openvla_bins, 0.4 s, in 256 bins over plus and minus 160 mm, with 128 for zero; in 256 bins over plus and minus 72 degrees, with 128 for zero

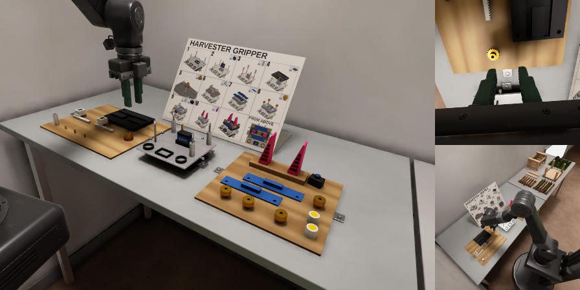R -244 -128 801, -7 88 48, 51 -38 77, 30. Base. Camera 399, 7 -88 -47

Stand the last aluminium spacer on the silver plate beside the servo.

51 125 140 128 128 128 69 128 128 128
